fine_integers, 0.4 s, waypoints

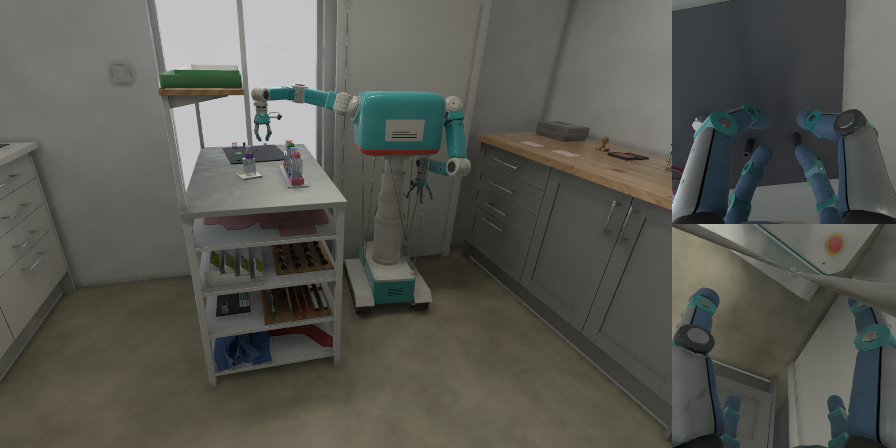R 131 -214 579, -1 0 -100, 98 -21 -1, 126, tips 0 -73 123, 72 0 123, 0 72 123, -72 0 123. L 65 690 953, 0 0 -100, -63 -78 0, 35, tips 0 24 123, 24 0 123, 0 -24 123, -23 0 123. Base. Camera -1876 575 1356, 90 -13 -42, -13 -99 2
13064,-21447,57945,-24402,-19732,118,12610,0,-7256,12321,7239,0,12327,0,7239,12327,-7239,0,12327,6493,68973,95275,-29604,10499,-7,3463,0,2402,12292,2369,0,12300,0,-2402,12316,-2348,0,12303,0,0,0

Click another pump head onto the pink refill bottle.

13039,-21438,57948,-24406,-19731,121,12610,0,-7253,12323,7235,0,12329,0,7235,12329,-7235,0,12329,18108,73807,90029,-29894,9759,-24,3479,0,2424,12300,2409,0,12247,0,-2420,12264,-2381,0,12260,1,0,2
